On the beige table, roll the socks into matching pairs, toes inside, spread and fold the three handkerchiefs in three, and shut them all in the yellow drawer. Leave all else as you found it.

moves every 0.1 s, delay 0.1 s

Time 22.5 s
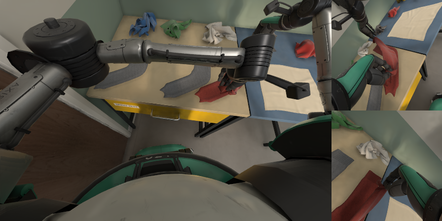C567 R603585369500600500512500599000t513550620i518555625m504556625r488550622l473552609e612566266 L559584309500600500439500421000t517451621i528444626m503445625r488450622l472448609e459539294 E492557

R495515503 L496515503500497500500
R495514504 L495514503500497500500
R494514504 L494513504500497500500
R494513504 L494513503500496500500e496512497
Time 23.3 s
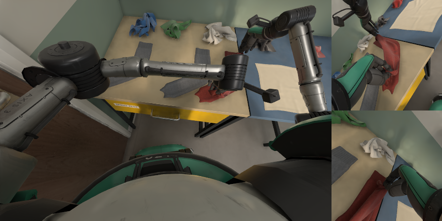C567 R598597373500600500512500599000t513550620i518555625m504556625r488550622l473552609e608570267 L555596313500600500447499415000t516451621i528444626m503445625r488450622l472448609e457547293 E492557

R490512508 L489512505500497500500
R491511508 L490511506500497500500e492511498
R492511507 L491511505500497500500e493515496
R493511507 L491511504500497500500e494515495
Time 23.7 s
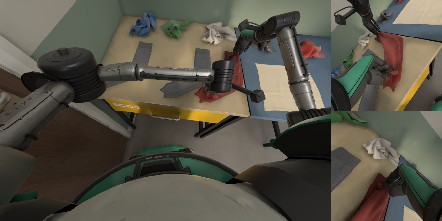C567 R595601376500600500512500599000t513550620i518555625m504556625r488550622l473552609e605571270 L551600315500600499451499413000t516450621i528444626m503445625r488450622l472448609e453550292 E492557

R494510506 L492510504501497500500
R494509505 L493510503
R497506503 L496507502500499500500
L498502501
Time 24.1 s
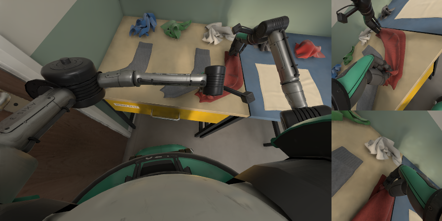C567 R592606378500600500512500599000t513550620i518555625m504556625r488550622l473552609e602573272 L547605317500600500453500412000t516450621i528444626m503445625r488450622l472448609e451555290 E492557

R500500500
hold
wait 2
R501500498 L502500498
R502501495 L505500497
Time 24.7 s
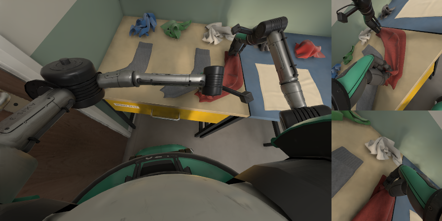C567 R592606378500600500512500599000t513550620i518555625m504556625r488550622l473552609e602573272 L547605317500600500454500411000t516450621i528444626m503445625r488450622l472448609e451555290 E492557

R503501493 L506501496
R503501493 L506501497
R502501494 L506501496
R502501494 L505501496
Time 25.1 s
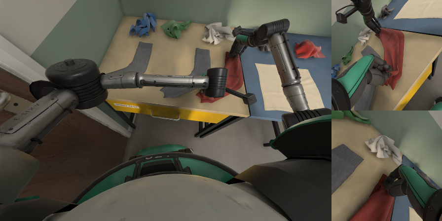C567 R593606376500600500512500599000t513550620i518555625m504556625r488550622l473552609e603573269 L550606316500600500454500411000t516450621i528444626m503445625r488450622l472448609e453555290 E492557

hold
L501500499
hold
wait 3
R500501500
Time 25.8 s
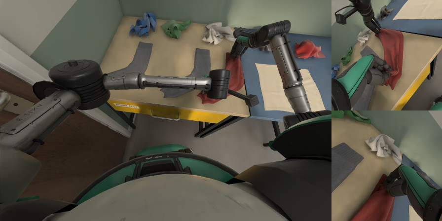C567 R594607375500600500512500599000t513550620i518555625m504556625r488550622l473552609e604573268 L551606315500600500454500411000t516451621i528444626m503445625r488450622l472448609e454556290 E492557

hold
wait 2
Rt506518491i502483493m501491496 Lt502480489i492517493m501508497
Rt504506498i502489496m500495498r500503500l499503500 Lt501492496i492510496m501504498r499497500l500497500
Rt503492503i502498499m500500499r500507500l500505500 Lt499507502i493503499m501500500r499494500l499494500
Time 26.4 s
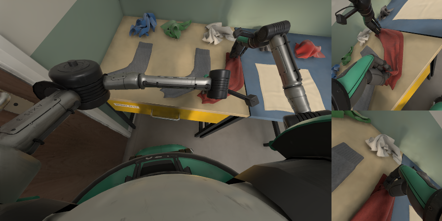C567 R594607375500600500512500599000t513550620i518555625m504556625r488550622l473552609e604573268 L551606315500600500454500411000t516451621i528444626m503445625r488450622l472448609e454556290 E492557

Rt502487504i501503500m500501500r500507500l500505500 Lt500513503i496500499m501498500r500493500l499494500
Rt503486504m500502500r500505500l500505500 Lt500514504i497501499l500495500
Rt502490503 Lt500511503m500499500
Rt501491501i500503500m500503500r500503500l500505500 Lt500507501i499497500m500497500r500497500l501497500
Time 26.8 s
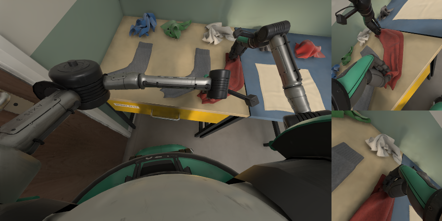C567 R594607375500600500512500599002t515540623i521556625m504556625r488557622l473557609e604573268 L551606315500600500454500411003t515461624i521443625m504443625r488443622l471441609e454556290 E492557

Rt500493501r500503500 Lt500502500
Rt500494501
Lt500499499
Rt500494500i500503500m500503500r500503500l500503500 Lt500501499i501497500m500497500r500497500l500497500
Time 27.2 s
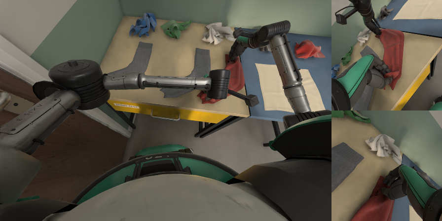C567 R594607375500600500512500599012t515532625i521559625m504559625r488560622l472562609e604573268 L551606315500600500454500411011t515467625i520440625m504440625r488440622l472439609e454556290 E492557

Lt500502500
Rl500502500 Li500498500
Rt500498500
Rt500496500i500503500m500503500r500503500l500503500 Lt500503500i500497500m500497500r500497500l500497500
hold
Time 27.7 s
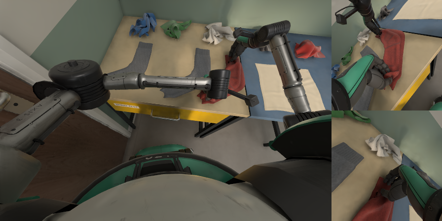C567 R594607375500600500512500599019t515528624i521562625m504562625r488563622l472565609e604573268 L551606315500600500454500411016t515469625i521438625m504438625r488437622l472436609e454556290 E492557

Rl500502500 Li500498500
Rt500499500
Rt500497500i500503500m500503500r500503500l500502500 Lt501503500i500497500m500497500r500497500l500497500
Rt500497501
Rr500502500l500502500 Lt500502500i500498500m500498500r500498500
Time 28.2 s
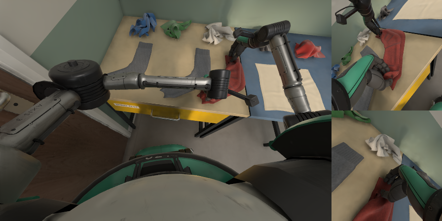C567 R594607375500600500512500599026t515525624i521566625m504566625r488567622l472568609e604573268 L551606315500600500454500411024t515473624i521434625m504434625r488433622l472431609e454556290 E492557

hold
Rt500496500i500503500m500503500r500502500l500503500 Lt500503500i500497500m500498500r500497500l500497500
Rt500495500
Rr500502500 Li500498500m500498500r500498500
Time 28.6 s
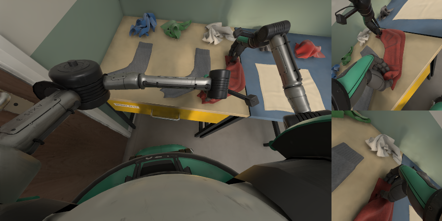C567 R594607375500600500512500599030t515523625i521569625m504569625r487569622l472571609e604573268 L551606315500600500454500411028t515475624i521431625m504432625r488431622l472429609e454556290 E492557

hold
Rt500496500i500503500m500503500r500503500l500503500 Lt500503500i500497500m500497500r500498500l500497500
Rt500496500
Ri500502500m500502500 Lr500498500
hold
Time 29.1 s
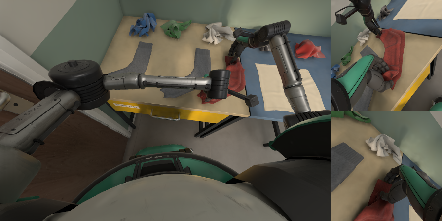C567 R594607375500600500512500599039t515519624i521573625m504573625r487573622l472575609e604573268 L551606315500600500454500411036t515479624i521428625m504428625r487428622l472425609e454556290 E492557

Rt500496500i500502500m500502500r500503500l500503500 Lt500503500i500497500m500497500r500497500l500497500
hold
Rm500502500 Li500498500
Rt501498500
hold
Rt501499500
R500498499i500501500 L500498500500501500500m500499500r500499500
R500494499t501500500 L499494500500504500500
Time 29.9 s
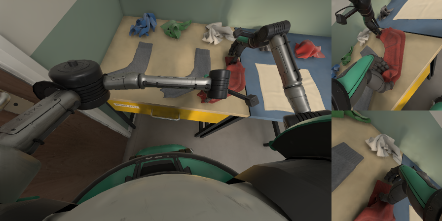C567 R594607375500600500512500599044t515516624i521575625m504575625r487576622l472577609e604573268 L551606315500600500454500411041t515481624i521425625m504425625r487425622l472422609e454556290 E492557

R500486499m500501500r500501500l500501500 L498486500500507500500t500501500i500499500
R500477499t500501500 L496478499500508500500
R500468498i500501500 L495470499500508500500l500499500
R500461498 L494464498500508500500
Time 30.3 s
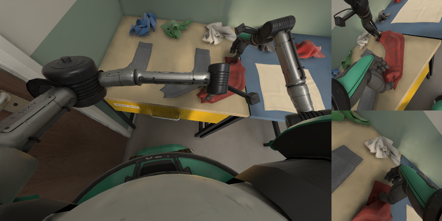C567 R594602374500600500512500599045t516516624i521575625m504576625r487576622l472578609e605572268 L550601315500600500447500415043t515482624i521424625m504424625r487424622l472422609e452553291 E492557

R500466498 L495469499500507500500e491484506
R500481499 L497483499
hold
hold
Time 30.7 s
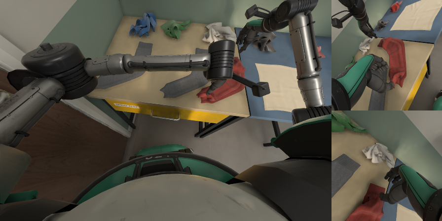C567 R594590374500600500512500599044t516517624i521576625m504576625r487576622l472578609e607569271 L548590314500600500439500421043t515482624i521424625m504424625r487424622l472421609e448548293 E492557

hold
R500498500 L500500500
R500494499e500494500 L500501500e500498498
R500490499e499490499 Le500494496
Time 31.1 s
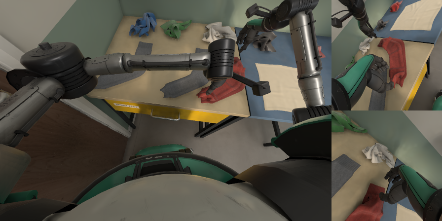C567 R594589374500600500512500599044t516517624i521576625m504576625r487576622l472578609e607569271 L548589314500600500439500421043t515482624i521424625m504424625r487424622l472421609e448548293 E492557

R500485500e497486499 Le500490494
R499484499e496484499 Le500488493
R500481500e496481499 Le500486492
R500481500e496480498 Le500485491
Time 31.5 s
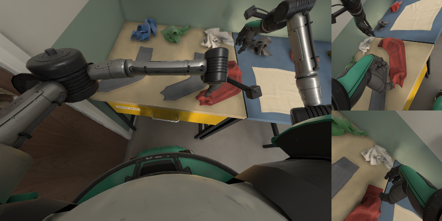C566 R593589376499600500512500599044t516517624i521576625m504576625r487576622l472578609e606569273 L548595316500600500439500421043t515482624i521424625m504424625r487424622l472421609e448550293 E492557

R500480500e495479498 Le501485490
R500480499e495479498 Le501485491
R500481500e496480498 L500500499e501485491
R499484500e496483499 L500500499e501487493
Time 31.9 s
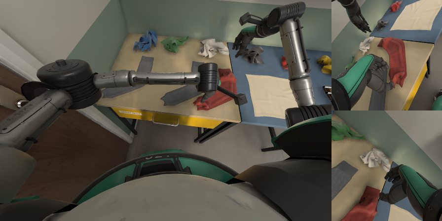C563 R593591380500600500512500599044t516517624i521576625m504576625r487576622l472578609e603570276 L547605320500600500439500420043t515482624i521424625m504424625r487424622l472421609e448553293 E492557

R500487500e496486499 Le501489494
R500490500e497490499 L500500500e501492495
R500494500e497494500 L500499500e501495497
hold
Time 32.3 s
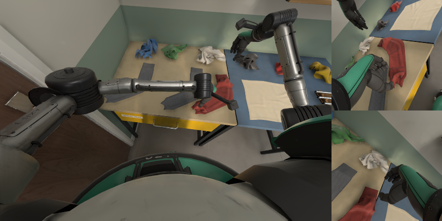C562 R592592382500600500512500599044t516517624i521576625m504576625r487576622l472578609e601571279 L547612323500600500439500420043t515482624i521424625m504424625r487424622l472421609e448556293 E492557

hold
hold
hold
hold
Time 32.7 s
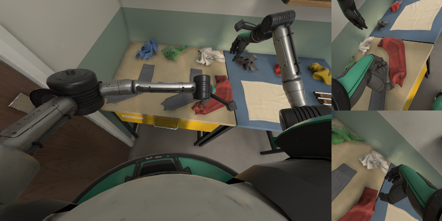C562 R592593382500600500512500599044t516517624i521576625m504576625r487576622l472578609e601572279 L547613323500600500439500420043t515482624i521424625m504424625r487424622l472421609e448556293 E492557

hold
R500499500 L499499500 B500500499
L497499500 B500499498
L495499500500499500500 B501499496
L494499500 B501498494
